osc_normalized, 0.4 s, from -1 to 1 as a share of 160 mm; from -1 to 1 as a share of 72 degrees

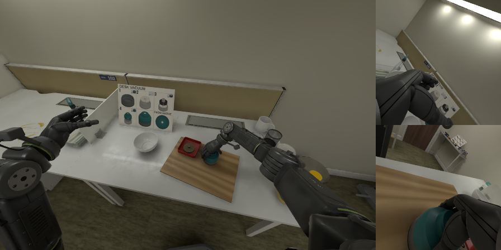R 547 -191 53, 0 0 -100, -22 98 0, 81, tips 13 -21 98, 18 86 105, 3 86 105, -10 86 102, -23 84 88. L 476 254 459, 67 -73 -11, -73 -68 4, 81, tips 13 10 103, 18 -89 104, 3 -89 105, -11 -90 102, -24 -88 86. Base. Camera 135 -9 718, 71 -8 -69, -11 -99 0

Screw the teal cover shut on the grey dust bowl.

[0.002, -0.005, -0.009, -0.009, -0.001, -0.577, -0.88, 0.011, 0.225, 0.048, -0.004, -0.121, 0.017, 0.000, -0.051, 0.006, 0.000, -0.035, 0.006, 0.003, -0.022, 0.008, -0.003, 0.000, 0.001, 0.000, 0.000, 0.000, -1.00, 0.000, 0.000, 0.000, 0.000, 0.000, 0.000, 0.000, 0.000, 0.000, 0.000, 0.000, 0.000, 0.000, 0.000, 0.000, 0.000, 0.000, 0.000]
